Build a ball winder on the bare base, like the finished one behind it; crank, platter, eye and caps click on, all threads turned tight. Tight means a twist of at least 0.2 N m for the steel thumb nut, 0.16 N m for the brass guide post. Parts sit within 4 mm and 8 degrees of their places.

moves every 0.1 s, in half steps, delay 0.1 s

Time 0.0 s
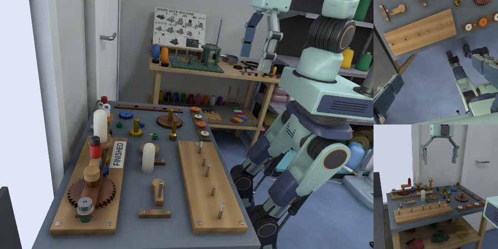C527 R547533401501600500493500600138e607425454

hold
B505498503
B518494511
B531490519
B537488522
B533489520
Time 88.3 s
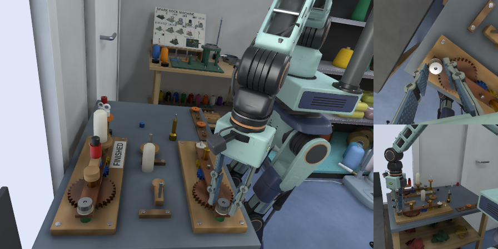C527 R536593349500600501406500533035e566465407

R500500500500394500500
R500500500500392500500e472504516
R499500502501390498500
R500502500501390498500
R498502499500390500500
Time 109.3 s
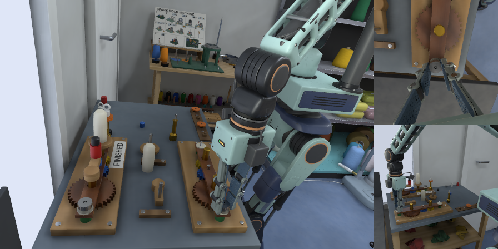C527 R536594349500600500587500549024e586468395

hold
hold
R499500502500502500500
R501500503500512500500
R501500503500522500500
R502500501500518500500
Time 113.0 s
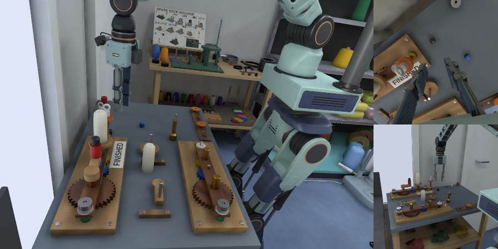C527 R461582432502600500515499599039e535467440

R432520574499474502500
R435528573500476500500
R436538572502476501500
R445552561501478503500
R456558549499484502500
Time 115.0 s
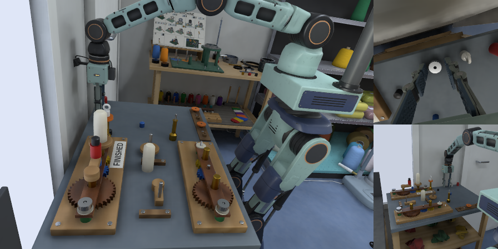C527 R439606455501600500487500599038e519499457

hold
hold
hold
hold
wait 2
R503470499500498500500
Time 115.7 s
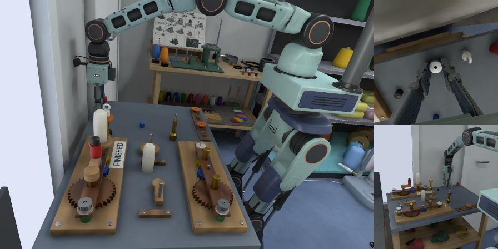C527 R440606455501600500487500599024e519499457

R512440495500494500500
R539428481500484500500
R565436466500472500500
R581452459501466498500
R586468459501464498500
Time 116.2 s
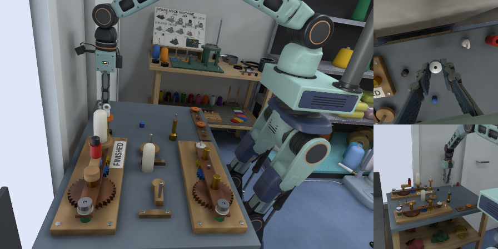C527 R450591449499600500471500596024e527474452

R586480459501464498500e546428476
R587486457499464497500
R587490457500464496500
R586494459501464498500
R588496456501464498500
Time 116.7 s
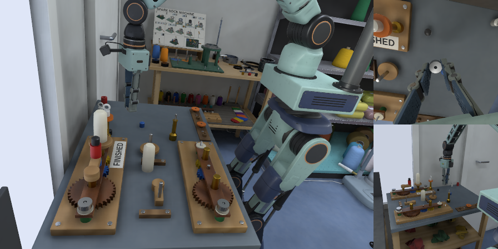C527 R474586438500600500440500580024e540456448

R586498459501464498500
R584498458499464497500
R584500458499464497500
R587500457501464498500
R588500456500464500500
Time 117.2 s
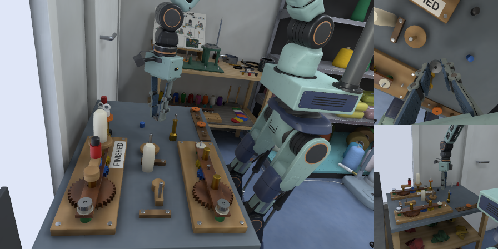C527 R498586426500600500416500554024e551447445

R584500458500464500500
R586500459499464497500
R586500459499464497500
R576500463501468498500
R558506471500476500500
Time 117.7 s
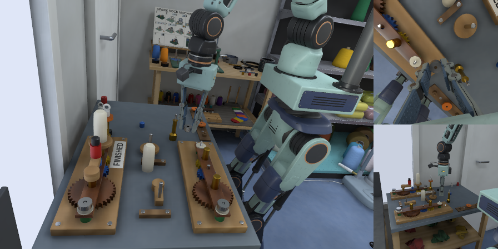C527 R521586415500600500403500523024e560441441

R539514481500484500500
R518510489499492497500
hold
hold
hold
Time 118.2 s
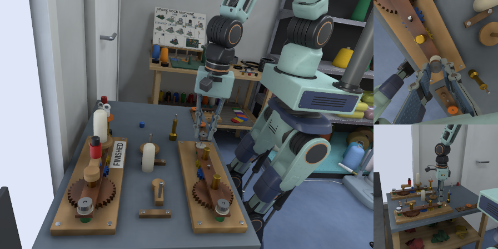C527 R529588411501600500401501512024e561441439

R499502502
R499504502
R499508502
R500510500
R498510499499500502500
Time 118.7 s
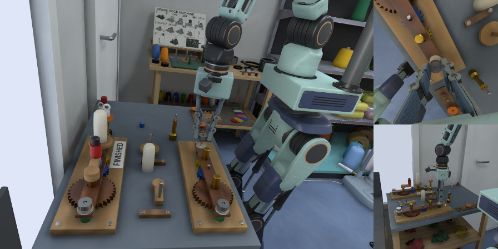C527 R528589411501600500401501512024e560442439

R498508499
R500508500
R500510500
R500510500
R500508500
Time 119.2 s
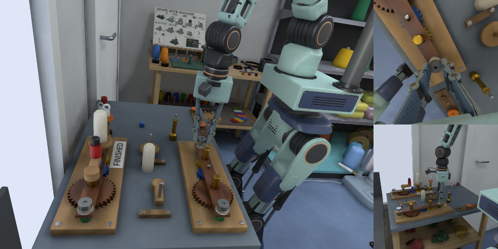C527 R528592411501600500401501512024e559444437

R500508500
hold
hold
R500504500500542500500
R500504500500582500500
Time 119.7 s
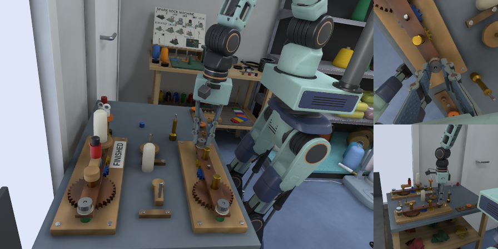C527 R528593411501600500401501517024e559444436

R500504500500596500500
R500504500500600500500
R500504500500600500500e525504464
R500504500500598500500
R500504500500598500500
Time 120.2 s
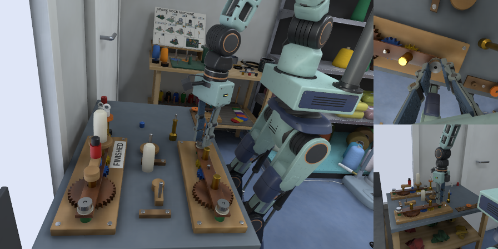C527 R528593411500600500453500588024e565445428

R499504502500600500500
R499504502500600500500
R501504503500598500500
R501504503500600500500
R501504503500600500500
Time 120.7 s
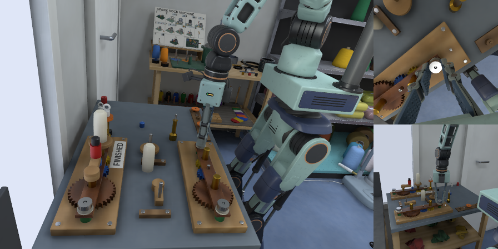C527 R528593411500600500542500591024e571446421

R501504503501600498500
R501504503501600498500
R502504504502598501500
R502504504502598501500
R502504504501600498500e528522463
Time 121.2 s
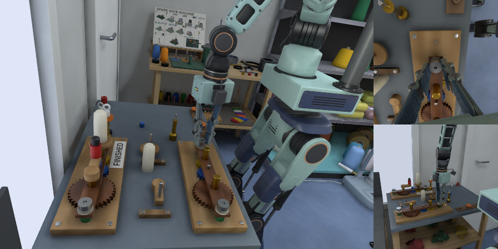C527 R528593411500600500598500519024e577450413

R502504504501592498510
R502504504503558499500
hold
R501500498500504500500
R501500498500494500500
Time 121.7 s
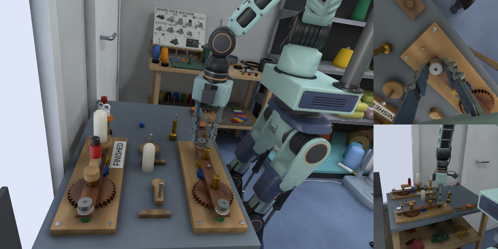C527 R528593411500600501594500466034e581453408

R500500500500454500500
R500500500500412500500
R499498502500392500500
R500498500500390500500
R500500500500390500500
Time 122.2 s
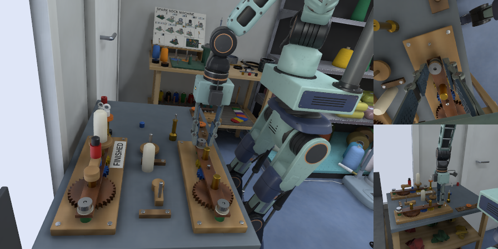C527 R528593411500600501595500531034e575449415

R500500500500390500500
R500500500500392500500
R498500499501390498500
R499500502501392498500e475494527
R500500500498392499500
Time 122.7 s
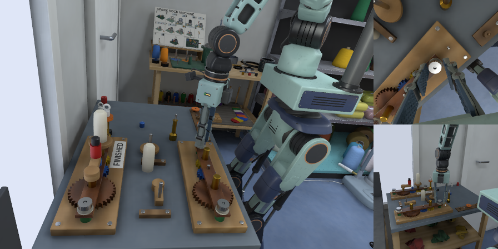C527 R528593411500600501521499598034e568446424

R500498500498390499500
R499500502500394500500
R500500500500392500500
R500500500500392500500
R498500499500390500500
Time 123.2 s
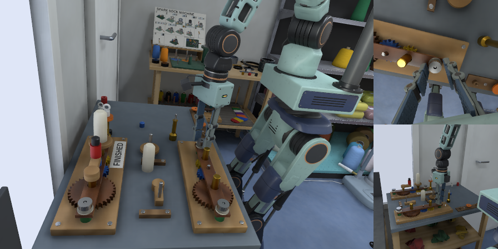C527 R528593411500600500425500566034e561444433

R500500500500392500500
R500500500500394500500
R499500502500394500500e483502522
R499500502500392500500
R500500500500392500500
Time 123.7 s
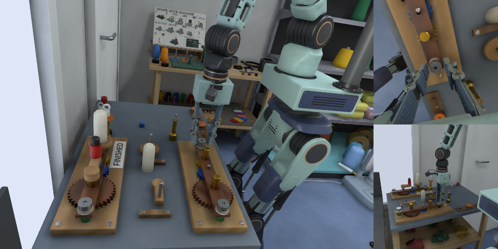C527 R528593411500600500405501469034e556445440

R500500500500392500500
R500500500500390500500
R500500500502390501500
R500500500500392500500
R500500500500394500500
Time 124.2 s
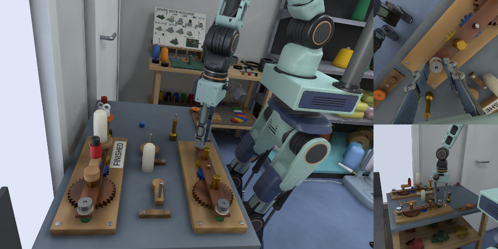C527 R528593411500600501480501402034e549447449

R499500502500400500500
R500500500500438500500
R500500500500480500500
hold
hold
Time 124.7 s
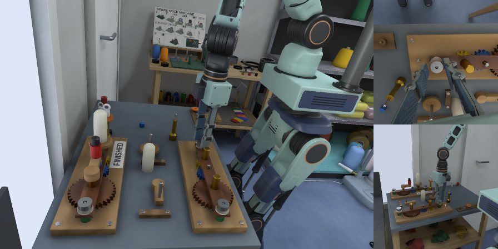C527 R528593411500600501538500407034e546448454

R500500500500500500479
hold
hold
hold
hold
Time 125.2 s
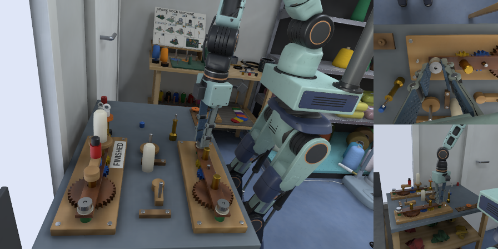C527 R528593411500600500538500408025e546448454

hold
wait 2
R498500503500548500500
R498500503500594500500
R500500504500610500500
R500500504500610500500
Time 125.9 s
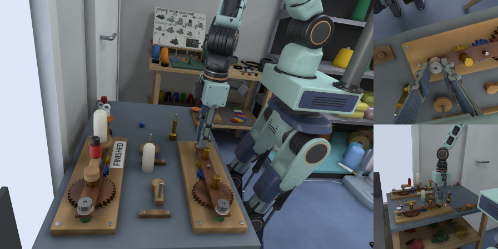C527 R528593411500600500494500400025e549447449

R501498503500610500500e528490463
R501498503500610500500
R501498503500610500500
R501498503500610500500
R501498503500612500500
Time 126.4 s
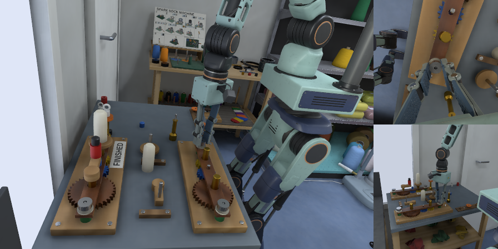C527 R528593411500600500411500455025e556445441

R501498503501610498500
R501498503501608498500
R501498503503610499500
R501498503501610498500
R501498503500612500500e530502464
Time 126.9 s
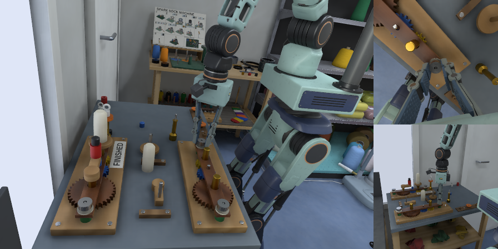C527 R528593411501600500416500555025e561444433

R501498503500612500500
R501498503500610500500
R501498503500608500500
R502498501501610498500
R502498501501610498500
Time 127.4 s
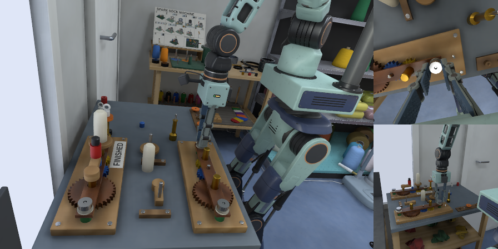C527 R528593411500600500506500600025e568446424

R502498501500610500500
R502498501502608501500
R503498502502608501500
R503498502500610500500
R503498502500608500500
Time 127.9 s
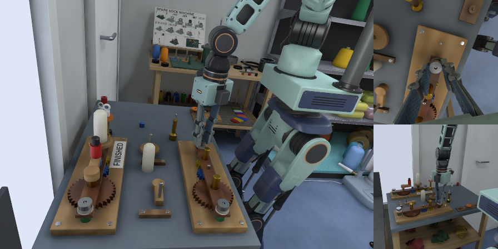C527 R528593411500600500589500545025e575449415

R503498502501610498500e533522459
R503498502501604498510
R503498502503562499500
R503500502503522499500
hold
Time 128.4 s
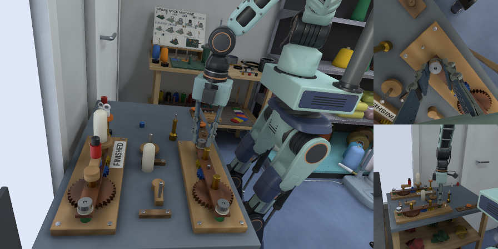C527 R528593411500600500594500466035e581453408

R498500499500492500500
R500500500500452500500
R500500500500410500500
R499500502500392500500
R499498502500392500500
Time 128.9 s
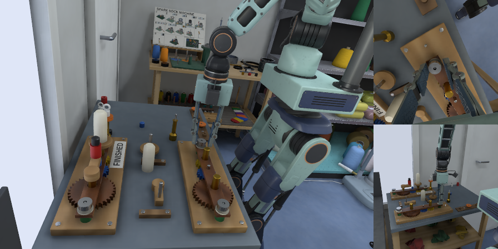C527 R528593411500600501599499511035e577450413

R500498500500392500500
R498500499500390500500
R500500500500390500500
R500500500498392499500
R500500500501390498500
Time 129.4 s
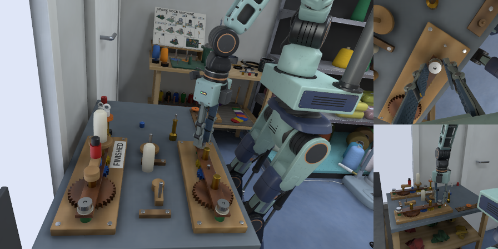C527 R528593411500600501541500591035e569446423

R497500501500390500500e481494526
R498498499500392500500
R502500501500392500500
R500500500500392500500
R499500502500392500500
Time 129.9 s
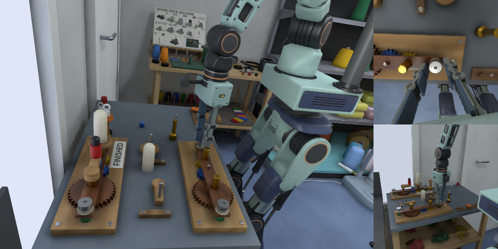C527 R528593411500600500441500581035e563445430

R500500500500392500500
R500500500501394498500
R500500500501392498500
R499500502500392500500
R500500500500390500500
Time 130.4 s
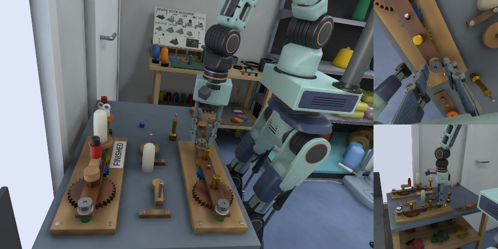C527 R528593411501600501401501489035e557445439

R500500500500392500500
R498500499500392500500
R500500500500394500500
R499500502500392500500
R499500502500392500500e479508529
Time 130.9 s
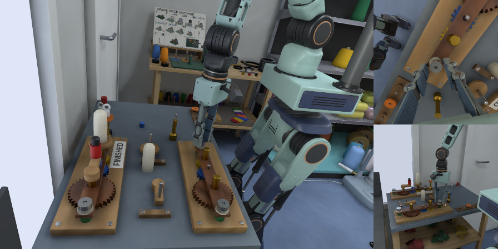C527 R528593411500600501460501409035e550446448

R500500500500392500500
R501500498500400500500
R500502500500438500500
R499502502500480500500
hold
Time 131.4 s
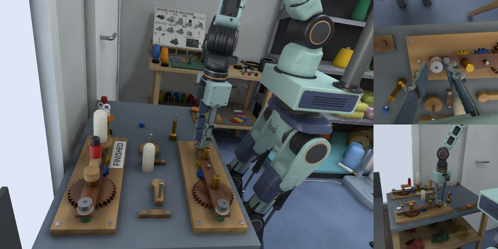C527 R528593411500600501538500407035e546448454

hold
R500500500500502500478
hold
hold
hold
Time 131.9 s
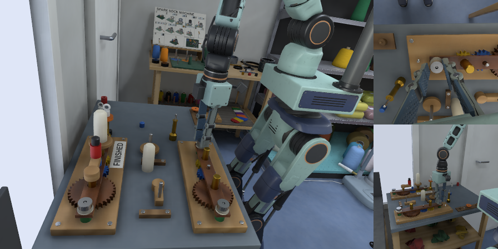C527 R528593411500600500538500407025e546448453

hold
hold
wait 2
R500500504500546500500
R500500504500592500500
R500500504500608500500
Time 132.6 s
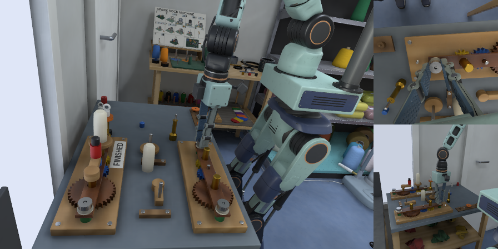C527 R528593411500600500515500401025e548447451

R501500503500612500500
R501500503500612500500
R501500503500610500500
R501500503500610500500e527494465
R501500503500610500500
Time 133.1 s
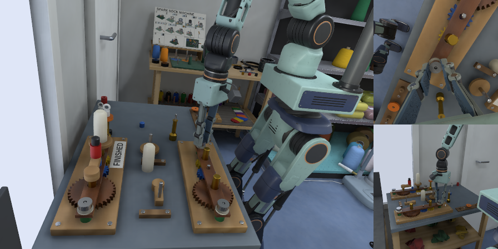C527 R528593411500600500422500438024e554445442

R501500503500610500500
R501500503500612500500
R501500503501612498500
R501500503501610498500
R501500503500610500500
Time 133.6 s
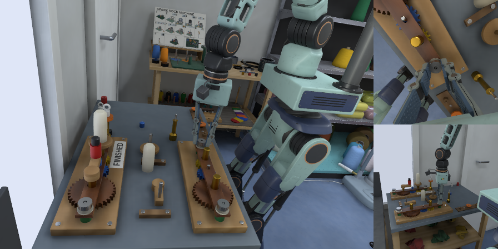C527 R528593411501600500407501537024e560445434

R502500501500608500500
R502500501501610498500e529504461
R501500503501608498500
R501500503501610498500
R501500503500608500500
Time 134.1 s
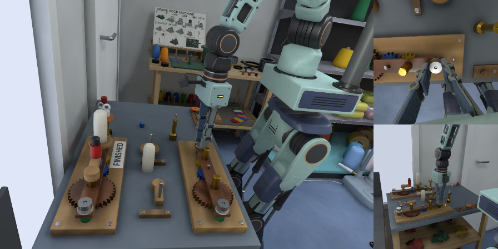C527 R528593411501600500486500599024e567446425

R502500501502608501500
R502500501502608501500
R501500503501608498500
R501500503501608498500
R502500504502610501500
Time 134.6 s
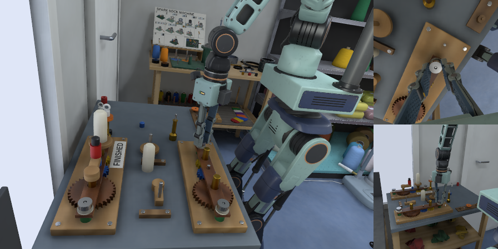C527 R528593411501600500579500561024e574448416

R503500502502608501500
R503500502503608499500
R503500502501600498510e531522462
R503500502500562500500
hold
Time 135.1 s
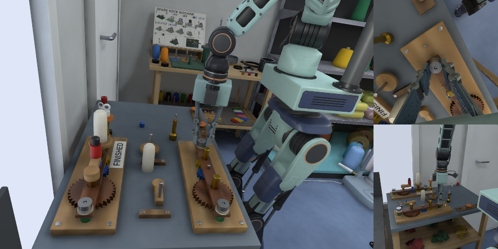C527 R528593411500600500595500470029e581453408

R500500500503502499500
R500500500501492498500
R500500500500454500500
R499500502500412500500
R499500502500394500500
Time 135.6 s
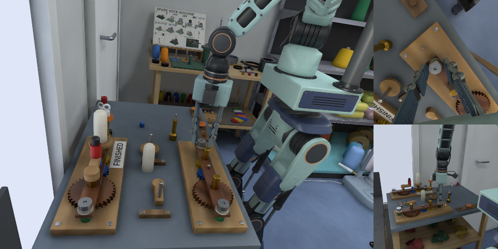C527 R528593411500600501599500489035e579451411

R498500499500392500500
R500498500500390500500
R500498500500392500500
R500500500500394500500
R500500500500392500500
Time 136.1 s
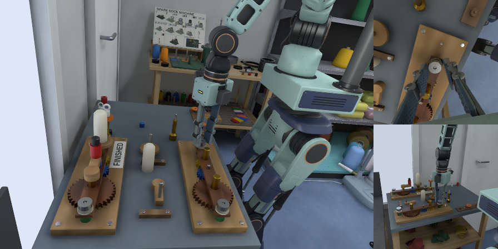C527 R528593411500600501560499580035e571447420

R500500500500390500500
R500500500501394498500
R500500500501392498500
R499500502500392500500e480496528
R499500502498392499500
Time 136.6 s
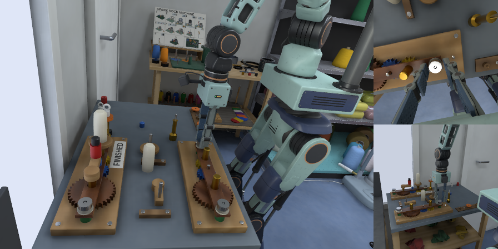C527 R528593411500600501461499592035e565445428

R500500500500394500500
R498498499500392500500
R500500500500392500500
R499500502500394500500
R500500500501392498500
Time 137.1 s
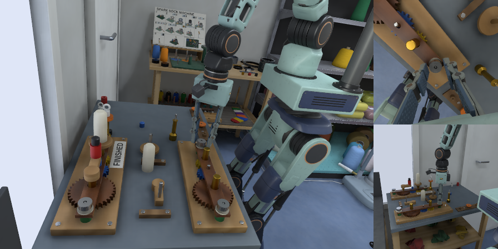C527 R528593411500600500401500513035e558444437

R500500500501392498500
R500500500500394500500
R500500500500392500500
R500500500500394500500e482504524
R499500502500394500500
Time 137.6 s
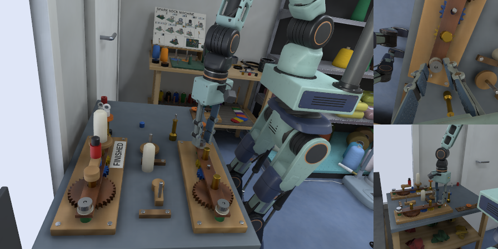C527 R528593411501600501439501421035e552446445

R500500500500394500500
R500500500500394500500
R500500500500392500500
R500502500500392500500
R499502502500402500500
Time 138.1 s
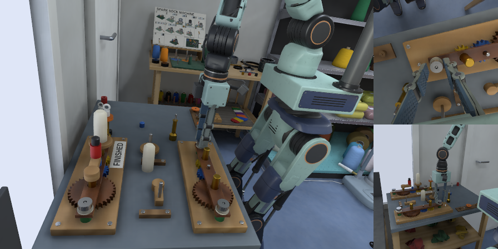C527 R528593411500600501537501407035e546448454

R500500500500438500500
R500500500
hold
hold
hold
